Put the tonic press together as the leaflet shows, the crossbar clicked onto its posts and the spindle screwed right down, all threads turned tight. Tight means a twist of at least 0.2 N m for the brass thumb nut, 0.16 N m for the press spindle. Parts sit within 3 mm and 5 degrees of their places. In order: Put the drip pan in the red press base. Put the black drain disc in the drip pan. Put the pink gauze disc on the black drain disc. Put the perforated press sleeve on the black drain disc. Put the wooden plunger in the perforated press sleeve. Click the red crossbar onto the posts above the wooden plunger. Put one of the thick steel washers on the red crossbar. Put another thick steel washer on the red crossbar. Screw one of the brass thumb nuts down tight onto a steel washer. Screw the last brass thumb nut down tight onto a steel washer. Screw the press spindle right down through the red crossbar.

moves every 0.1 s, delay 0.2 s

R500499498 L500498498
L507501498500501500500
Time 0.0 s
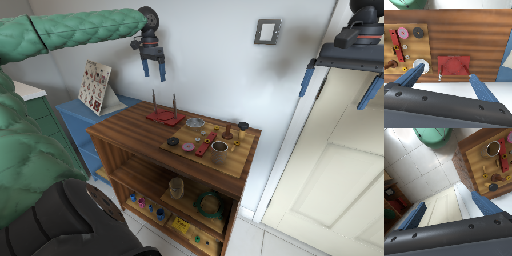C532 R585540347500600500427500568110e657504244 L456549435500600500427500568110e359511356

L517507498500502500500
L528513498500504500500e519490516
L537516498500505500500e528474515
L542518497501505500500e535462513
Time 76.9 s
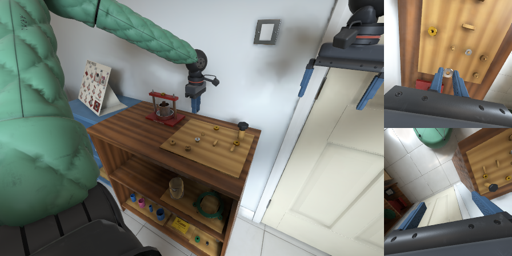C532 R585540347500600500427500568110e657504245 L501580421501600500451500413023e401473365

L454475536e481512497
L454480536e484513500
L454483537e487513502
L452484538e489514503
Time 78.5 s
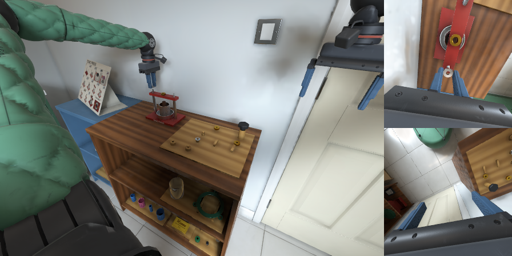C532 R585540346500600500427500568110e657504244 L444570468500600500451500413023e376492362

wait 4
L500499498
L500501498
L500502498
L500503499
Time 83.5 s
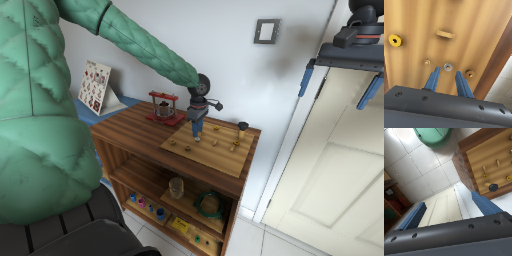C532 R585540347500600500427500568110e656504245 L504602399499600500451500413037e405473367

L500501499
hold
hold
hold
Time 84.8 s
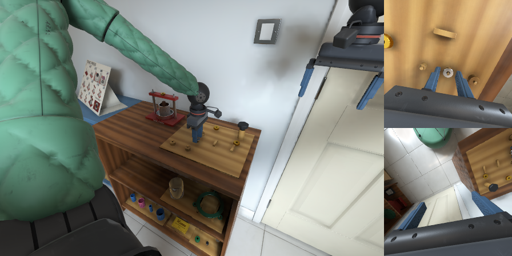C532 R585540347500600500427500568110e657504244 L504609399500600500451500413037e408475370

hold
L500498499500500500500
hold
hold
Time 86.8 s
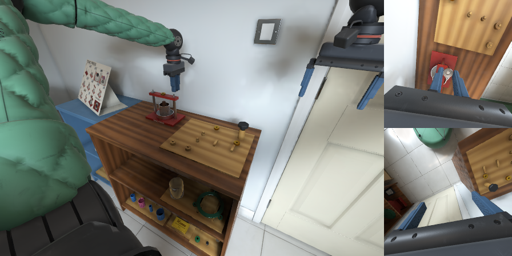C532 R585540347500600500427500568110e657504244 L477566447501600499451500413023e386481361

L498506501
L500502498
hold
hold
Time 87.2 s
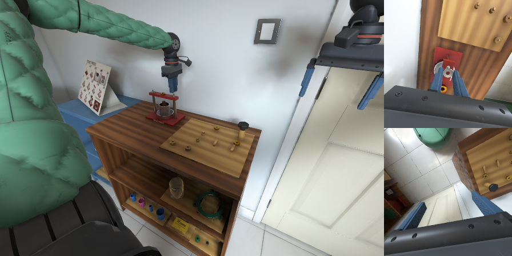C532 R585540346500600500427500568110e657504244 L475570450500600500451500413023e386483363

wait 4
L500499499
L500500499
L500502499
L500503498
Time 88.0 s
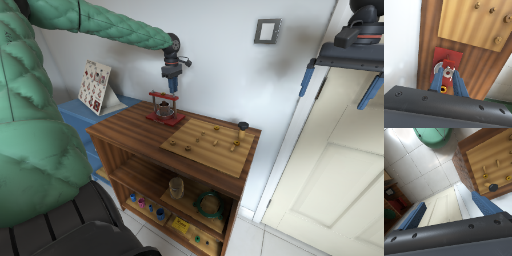C532 R585540347500600500427500568110e657504244 L475570450500600500451500413023e386484364

L500503498
L500503498
L500503499
L500503499
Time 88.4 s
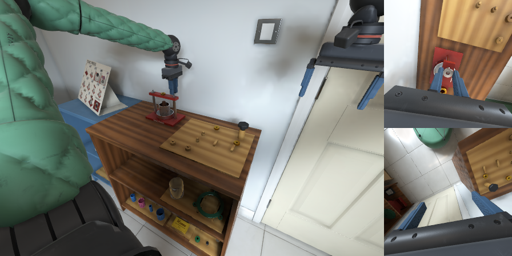C532 R585540347500600500427500568110e657504244 L475572450500600500451500413023e386484364

L500503498e508501507
L500503498
L500503499
L500504499
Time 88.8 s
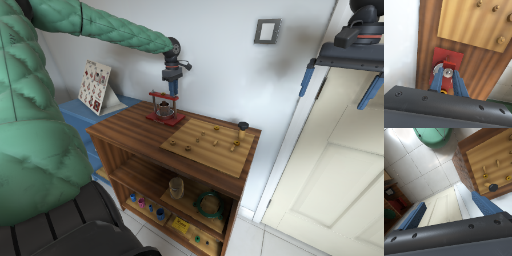C532 R585540347500600500427500568110e657504244 L475575450500600500451500413023e387485365

L500502498
L500500498
hold
hold
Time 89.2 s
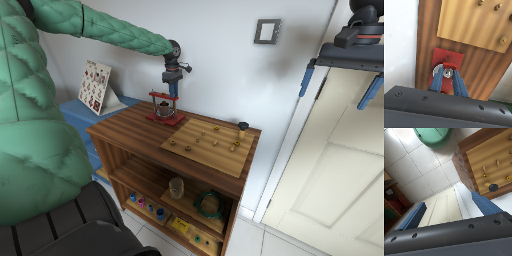C532 R585540347500600500427500568110e657504244 L475577451500600500451500413023e387485365

hold
L500498499500500500511
hold
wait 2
L501492497
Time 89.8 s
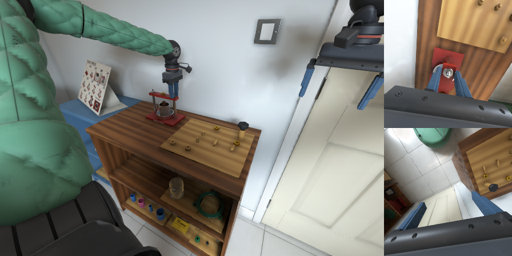C532 R585540347500600500427500568110e657504244 L475577451500600500451500413034e387485365

L503481496
L513476492
L527479486
L541491480500500500505
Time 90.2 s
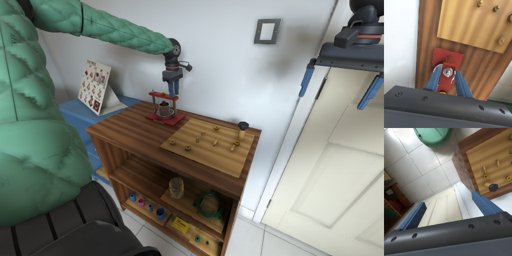C532 R585540346500600500427500568110e657504244 L476574450500600500451500413034e387484364

L549503476e538486513
L552512475
L552516475
L551520475
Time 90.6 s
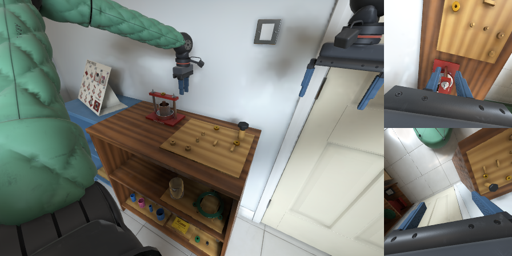C532 R585540347500600500427500568110e657504244 L491570443500600500451500413038e397478366

L549523475
L546528477e537512526
L543534479e535520530
L535540483e528530532
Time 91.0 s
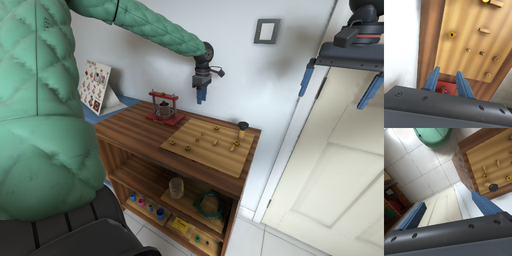C532 R585540347500600500427500568110e657504244 L513579433499600500451500413039e413473371

L525541487e525528528
L515538491e523522522
L507526495
L502517497
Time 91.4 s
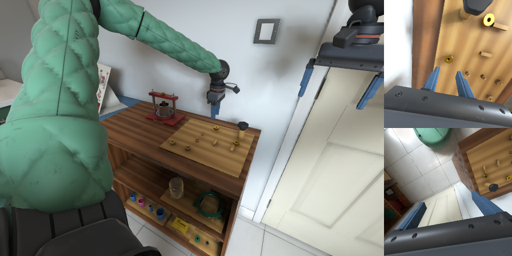C532 R585540347500600500427500568110e656504244 L528596426499600500451499413039e423482382

L500510498
L500505499
hold
hold
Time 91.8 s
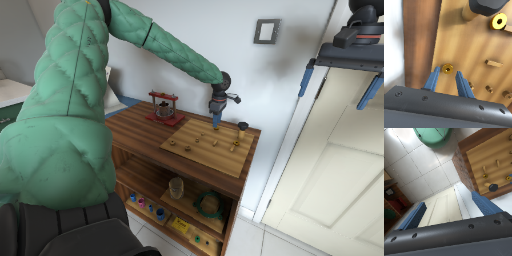C532 R585540346500600500427500568110e656504244 L530605424500600500451500413039e427485385

hold
hold
L500499499
L500501499
L499503499
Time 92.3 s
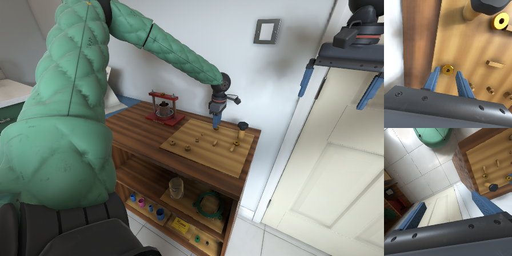C532 R585540346500600500427500568110e656504244 L530606425500600500451500413039e427485385

L499503499
L500502499
L500502499
L500503498
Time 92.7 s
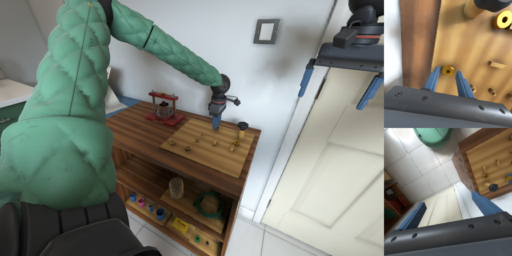C532 R585540347500600500427500568110e656504244 L530608425500600500451500413039e428486385

L500504498
L500504499
L500503499
hold
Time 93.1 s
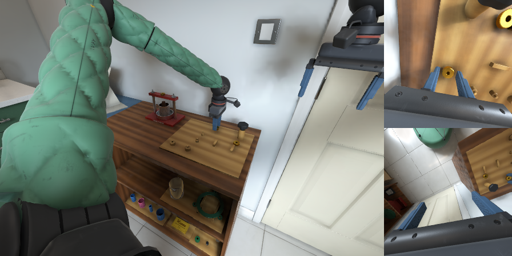C532 R585540347500600500427500568110e656504244 L530610425500600500451500413039e429487386

hold
hold
L500498498
L500498498500500500482
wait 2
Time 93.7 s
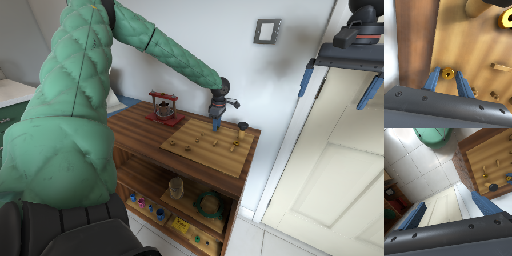C532 R585540346500600500427500568110e656504244 L530611425500600500451500413039e429487386

hold
hold
L500498498501500500494
hold
hold
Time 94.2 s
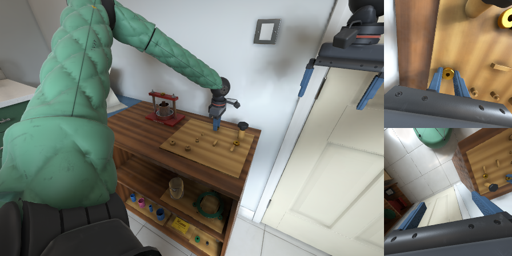C532 R585540346500600500427500568110e656504244 L530611425500600500451500413026e429487386

hold
L499485500
L497470501
L490454503500498500500
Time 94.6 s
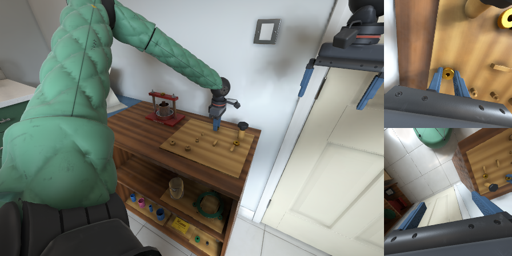C532 R585540346500600500427500568110e656504244 L530610424500600500451500413026e429487386

L481446507500495500500
L470443513500493500500
L462449518499491501500
L455459522499490501500
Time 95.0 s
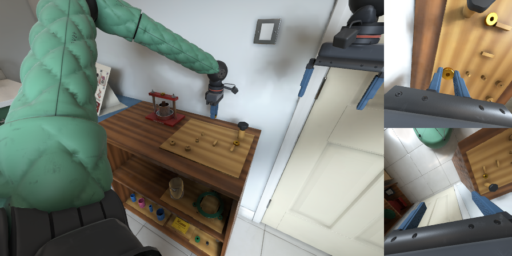C532 R584540346500600500427500568110e656504244 L524591427501600501455501411026e420482381

L451465524500489501500
L446469526500488501500
L443473527500487501500
L442478527500486501500
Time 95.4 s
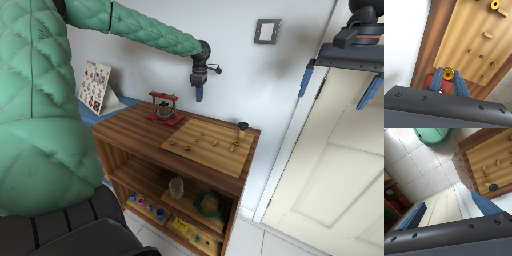C532 R585540347500600500427500568110e657504244 L505574437501600500469500405026e403482373

L442480527501486501500
L443482527501487501500
L441482528500487501500
L441484528500486501500e489506495
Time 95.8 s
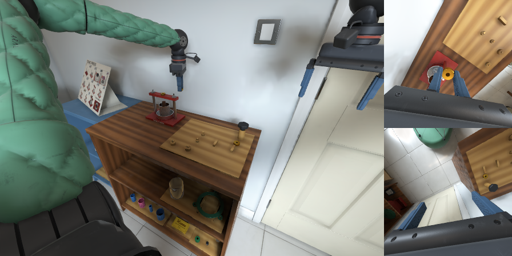C532 R585540347500600500427500568110e657504244 L481566449501600500488500401026e388486367

L441486528500486501500e492504496
L443494527500487501500
L449505524500488501500
L466515516501492501500
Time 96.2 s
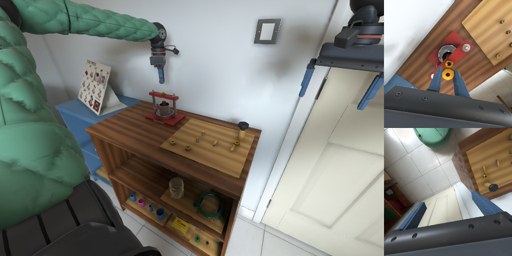C532 R585540347500600500427500568110e657504244 L456560462501600499508499400026e379489362

L482518508501496501500
L494515501
L498509499
L500503498
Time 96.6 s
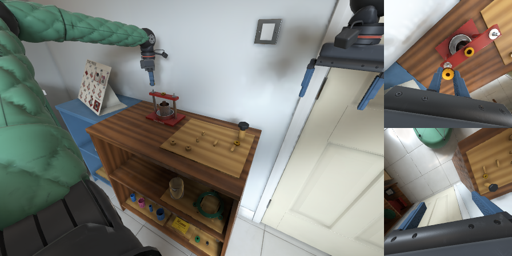C532 R585540346500600500427500568110e658504244 L444567468500600499518499402026e375494362

hold
hold
hold
hold
hold
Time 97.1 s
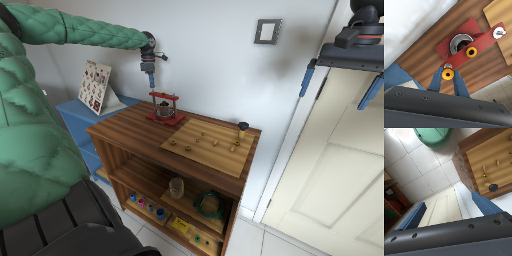C532 R585540346500600500427500568110e657504244 L444569468500600499518499402026e375495363

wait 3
L500499497
L500500497
L499501498
L499502498
L500503498
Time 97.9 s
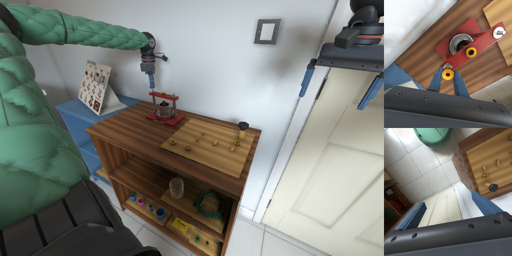C532 R585540346500600500427500568110e657504244 L444570468500600499518499402026e375495362

L500503498
L500503498
L500502498
L500502498
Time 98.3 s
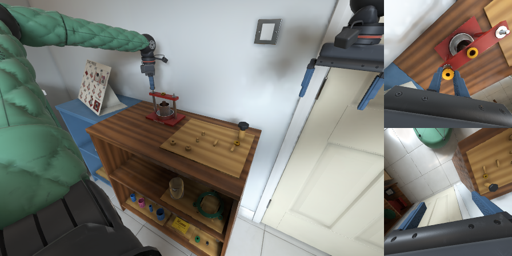C532 R585540346500600500427500568110e657504244 L444572468500600499518499402026e374496363

L500502498
L500501499
L500499498
hold
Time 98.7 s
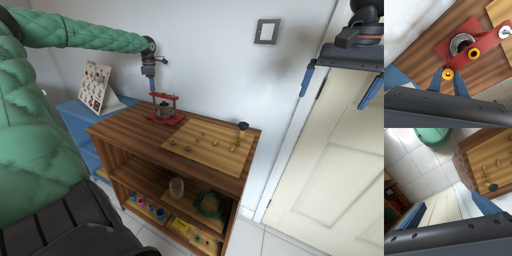C532 R585540346500600500427500568110e657504244 L444574468500600500518500402026e374497363

hold
L499499498500507500490
L499499498500518500500
L500499498500533500500e500515509
L500499498500547500500
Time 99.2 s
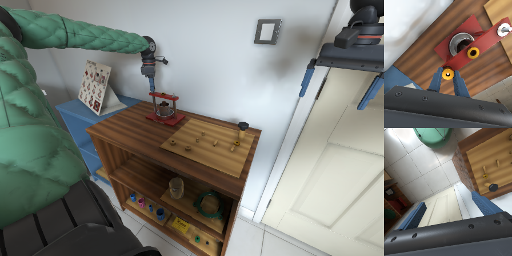C532 R585540347500600500427500568110e657504244 L444574468500600500511500401026e374498363

L500499498500553500500
L500499498500555500500
L500499498500555500500e498522510
L500499499500554500500
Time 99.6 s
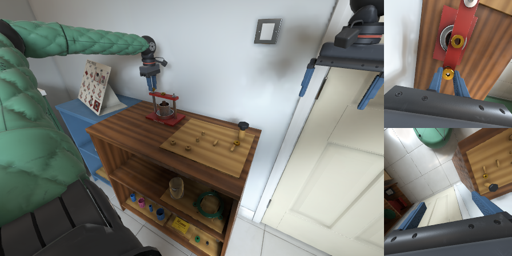C532 R585540347500600500427500568110e657504244 L444573468500600500446500416026e370505365

L500499499500554500500
L500499499500555500500
L500499499500554500500e501516508
L500499499500555500500
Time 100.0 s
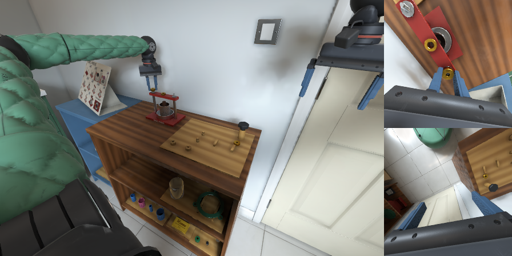C532 R585540347500600500427500568110e657504244 L444574468500600500402500479026e367515367

L500499499500555499500
L500498499500554499500
L500498499500556499500e503510506
L500498499500555499500
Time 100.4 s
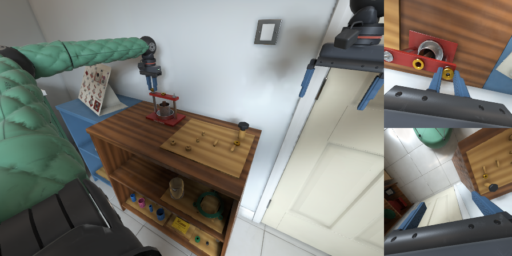C532 R585540347500600500427500568110e657504244 L444574468499600500417500556026e366522368

L500498498501554499500
L501498498500554499500
L501498498500555499500
L501498498500555499500
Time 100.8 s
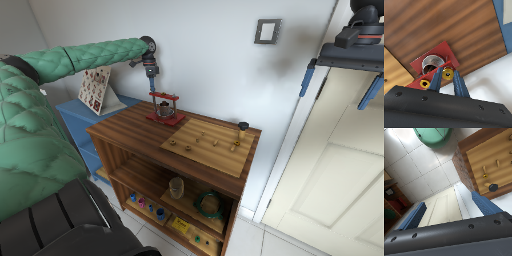C532 R585540347500600500427500568110e657504244 L444574468500600500482500598026e365528369

L501498498500554499500
L500498498500555499500
L500498498500555499500
L500498498500554499500
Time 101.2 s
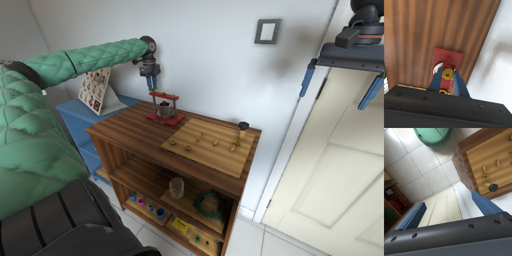C532 R586540346500600500427500568110e658504244 L444574468499600500559501581026e365532370

L501498497500554499500
L500498497500555499500
L500498497500554499500
L500498497500550499500
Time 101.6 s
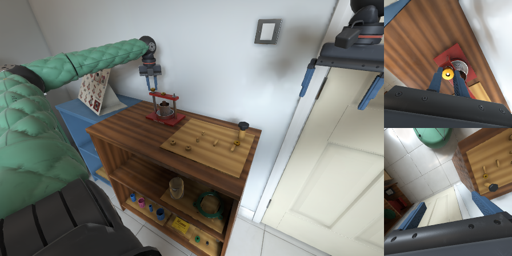C532 R585540346500600500427500568110e658504244 L444574468499600500599501514026e365535371

L500498497500533499500
hold
hold
hold
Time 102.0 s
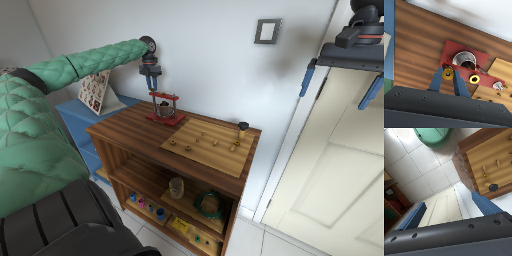C532 R585540346500600500427500568110e658504244 L444574468500600500591500458026e364537371

L500498497500493499512
L500498498500483499500
L500499498500467499500
L499498497500452500500
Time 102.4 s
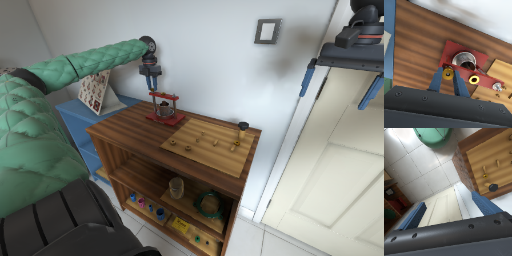C532 R585540346500600500427500568110e658504244 L444574468500600500593500464030e364537371

L499498497500446500500
L499498498500445500500
L499498498500446500500
L499497498501446500500
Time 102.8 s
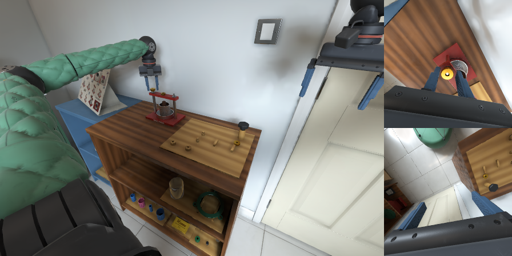C532 R585540346500600500427500568110e657504244 L444574468500600500595500532038e364536371

L499498497501446500500
L498498497500445500500
L498498497500445500500e506481501
L499497498500445500500
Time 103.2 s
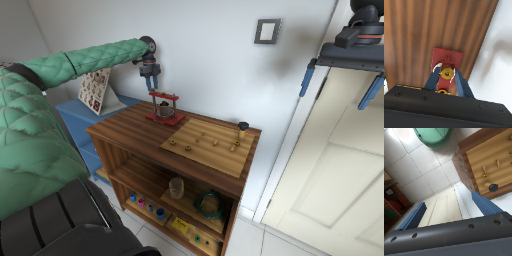C532 R585540346500600500427500568110e657504244 L444574468500600501542499591038e364534370

L499497498501445500500
L499499497501446500500
L499498497500445500500
L499497498500445500500e508480501
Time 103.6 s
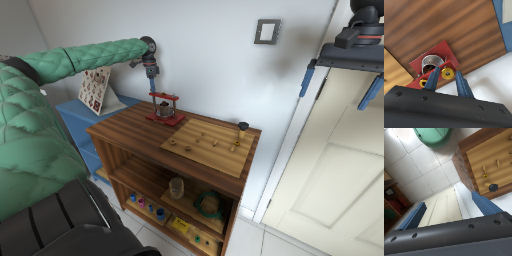C532 R585540346500600500427500568110e657504244 L444574468499600501464499593038e365529369

L499498498501446500500
L500498497501445500500
L500498497500446499500e509481501
L499498498500446500500
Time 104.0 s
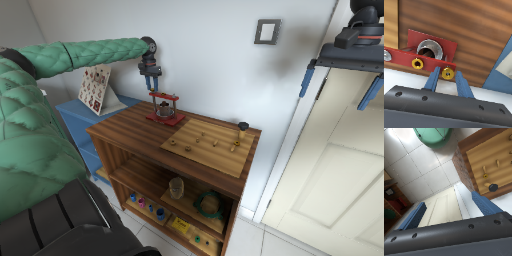C532 R585540346500600500427500568110e657504244 L444574468499600501407498537038e365523368

L499497498501446500500
L500498498500446500500
L500498498500446500500
L499498498500451500480e511482501
